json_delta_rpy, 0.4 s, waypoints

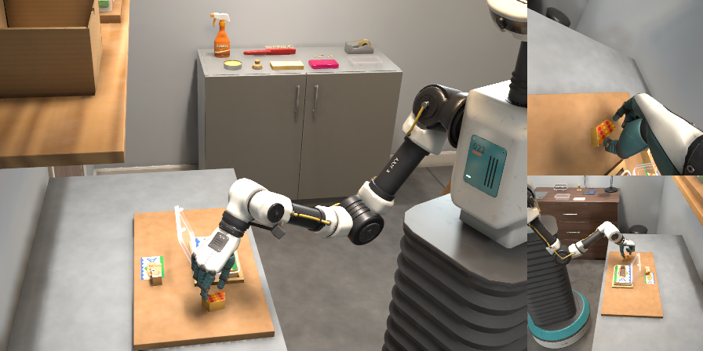R 538 -285 65, 7 -11 -99, 93 37 2, 22, tips 15 21 125, 15 73 126, 7 43 74, -10 40 66, -22 39 59. Base. Camera 1057 676 952, -49 -73 -48, -84 54 4

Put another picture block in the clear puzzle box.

{"arm": {"position": {"x": 2.5, "y": -2.1, "z": 4.5}, "rotation": {"roll": 1.3, "pitch": 0.9, "yaw": -26.8}, "thumb": {"thumb_x": 0.1, "thumb_y": 0.0, "thumb_z": 0.0}, "index": {"index_x": 0.0, "index_y": -0.4, "index_z": 0.0}, "middle": {"middle_x": 0.0, "middle_y": 0.1, "middle_z": 0.2}, "ring": {"ring_x": -0.1, "ring_y": 0.1, "ring_z": -0.3}, "little": {"little_x": 0.1, "little_y": -0.1, "little_z": -0.1}}, "base": {"forward": 0.2, "left": 0.0, "turn_left": 0.0}}
